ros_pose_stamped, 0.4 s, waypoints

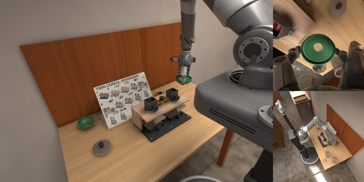R 536 -249 243, 3 -1 -100, 64 -77 2, 104, tips 0 -66 176, 30 107 171, 0 61 178, -30 95 176. Base. Camera -93 524 678, 76 -44 -48, -54 -84 -8
pose: {position: {x: 0.5355, y: -0.2490, z: 0.2426}, orientation: {x: 0.940, y: 0.341, z: 0.011, w: 0.007}}
gripper: {position: 0.1042}
thumb: {thumb_x: 0.0000, thumb_y: -0.0662, thumb_z: 0.1758}
index: {index_x: 0.0303, index_y: 0.1067, index_z: 0.1712}
middle: {middle_x: 0.0000, middle_y: 0.0613, middle_z: 0.1781}
ring: {ring_x: -0.0303, ring_y: 0.0948, ring_z: 0.1761}
base: {forward: 0.0000, left: 0.0000, turn_left: 0.000}

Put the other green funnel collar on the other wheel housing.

pose: {position: {x: 0.5058, y: -0.1447, z: 0.2748}, orientation: {x: 0.892, y: 0.453, z: 0.006, w: 0.003}}
gripper: {position: 0.0893}
thumb: {thumb_x: 0.0000, thumb_y: -0.0416, thumb_z: 0.1756}
index: {index_x: 0.0303, index_y: 0.1085, index_z: 0.1699}
middle: {middle_x: 0.0000, middle_y: 0.0239, middle_z: 0.1741}
ring: {ring_x: -0.0303, ring_y: 0.0944, ring_z: 0.1762}
base: {forward: -0.0001, left: 0.0000, turn_left: 0.000}
